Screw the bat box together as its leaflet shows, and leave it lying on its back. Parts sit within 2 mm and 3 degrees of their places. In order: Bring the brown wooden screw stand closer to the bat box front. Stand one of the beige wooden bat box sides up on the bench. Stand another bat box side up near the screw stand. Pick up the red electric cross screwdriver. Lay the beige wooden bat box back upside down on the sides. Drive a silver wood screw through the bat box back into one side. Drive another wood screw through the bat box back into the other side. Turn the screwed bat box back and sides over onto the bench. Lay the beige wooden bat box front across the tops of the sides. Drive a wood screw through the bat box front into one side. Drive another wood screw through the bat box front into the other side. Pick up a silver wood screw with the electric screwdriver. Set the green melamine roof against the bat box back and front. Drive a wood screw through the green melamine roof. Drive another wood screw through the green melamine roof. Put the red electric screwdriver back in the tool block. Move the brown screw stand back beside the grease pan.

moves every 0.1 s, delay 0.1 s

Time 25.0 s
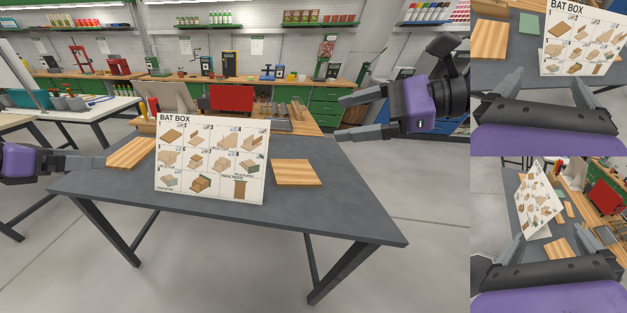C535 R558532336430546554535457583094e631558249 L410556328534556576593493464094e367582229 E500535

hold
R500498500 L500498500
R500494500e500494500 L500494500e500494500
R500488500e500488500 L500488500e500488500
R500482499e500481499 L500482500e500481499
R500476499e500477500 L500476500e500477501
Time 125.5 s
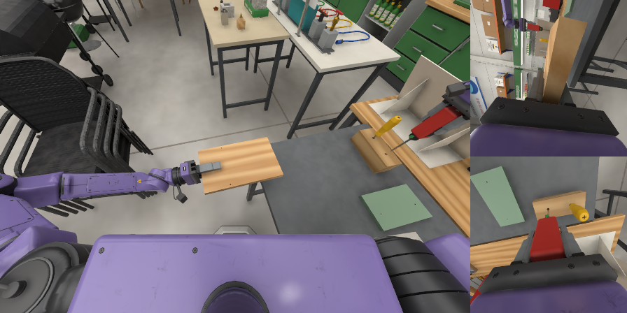C560 R657596337504600500479500598046e630550255 L486627312597501526499600500022e373576267 E500560

B475500497
B468500495
B462500494
B456500493
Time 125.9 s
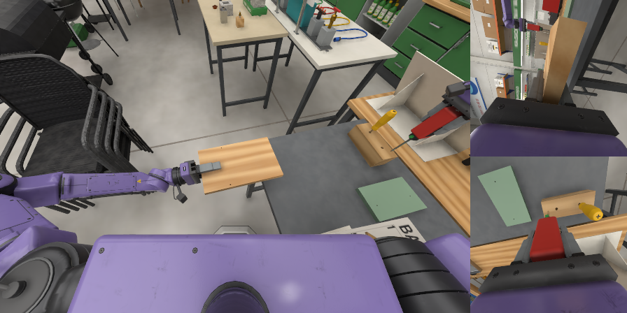C560 R657596337504600500479500598046e630550254 L486627313597501526499600500022e373576266 E500560

B449500493
B444500492
B439501491
B434501490
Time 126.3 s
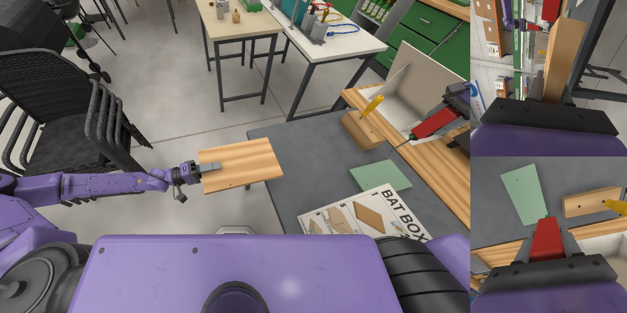C560 R657596337504600500479501598046e630550252 L486627312597501526499600500022e373576265 E500560

B430501491
B427500492
B425501491
B423501489
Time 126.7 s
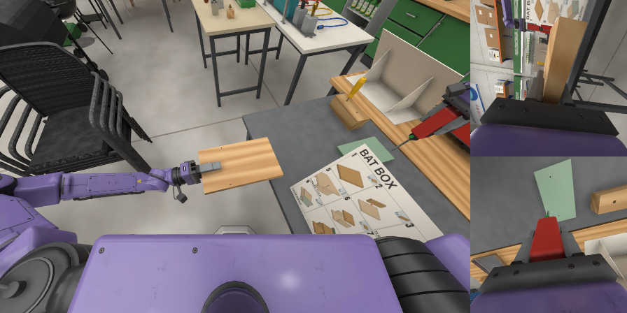C560 R657596337504600501479500598046e630550252 L486627313597501526499600500022e373576264 E500560

B421501489
B421501491
B421501490
B422501489
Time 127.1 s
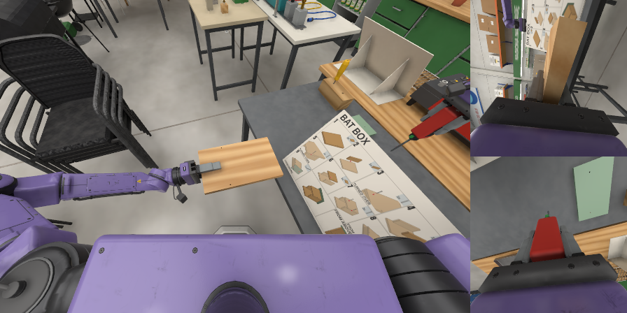C560 R657596337504600501479500598046e630550252 L486627313597501526499600500022e373576265 E500560

B423501490
B426501490
B429500491
B432500492
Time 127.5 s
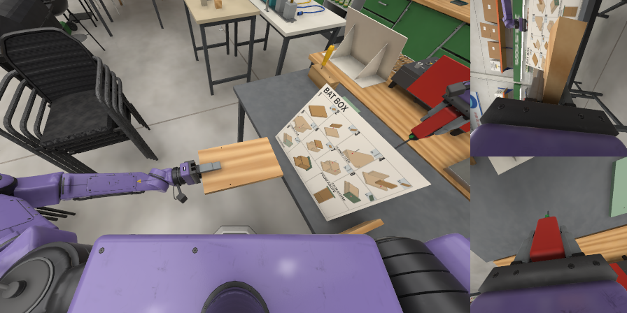C560 R657596337504600501479500598046e630550253 L486627313597501526499600500022e373576265 E500560

B436500492
B441501490
B447501492
B453500494
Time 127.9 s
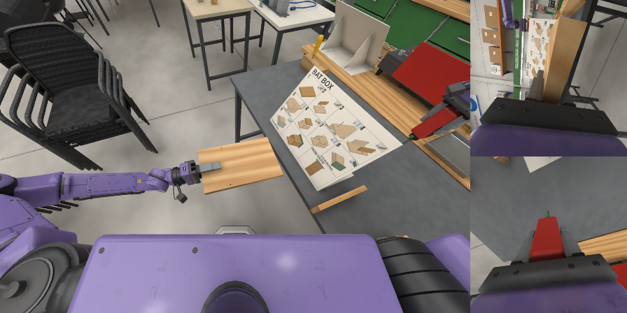C560 R657595337504600501479500598046e631550254 L486627313597501526499600500022e374576266 E500560

B459500497
B465500496
B472500495
B479500497
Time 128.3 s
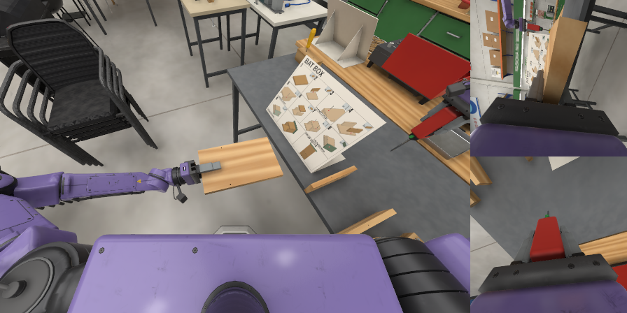C560 R657595337504600501479500598046e631550255 L487627313597501526499600500022e373576267 E500560

B487500497
hold
B499500494
B500500485
